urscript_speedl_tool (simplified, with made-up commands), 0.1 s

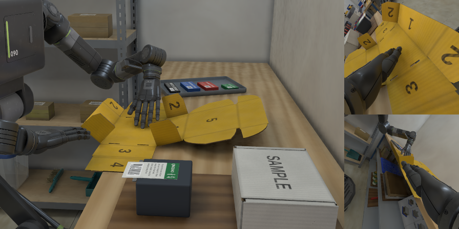R -291 470 1005, 22 91 36, 46 -42 79, 28, tips 56 104 74, 26 141 100, 5 153 102, -18 145 97, -40 123 85. L -88 482 1391, 3 100 9, 14 -9 99, 30, tips 55 -104 74, 27 -144 97, 4 -153 102, -18 -145 97, -40 -123 85. Base. Camera 1302, 0 32 95, 100 -1 0

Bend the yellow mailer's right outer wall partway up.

right: speedl(in_tool([0.086, -0.088, 0.203, -0.56, -0.26, 0.43]), a=5)
right: rq_move(179)
right: set_thumb([0.000, 0.000, 0.000])
right: set_index([0.000, 0.000, 0.000])
right: set_middle([0.000, 0.000, 0.000])
right: set_ring([0.000, 0.000, 0.000])
right: set_little([0.000, 0.000, 0.000])
left: speedl(in_tool([0.000, 0.000, 0.000, 0.00, 0.00, 0.00]), a=5)
left: rq_move(216)
left: set_thumb([0.000, 0.000, 0.000])
left: set_index([0.000, 0.000, 0.000])
left: set_middle([0.000, 0.000, 0.000])
left: set_ring([0.000, 0.000, 0.000])
left: set_little([0.000, 0.000, 0.000])
set_base([0.000, 0.000, 0.00])
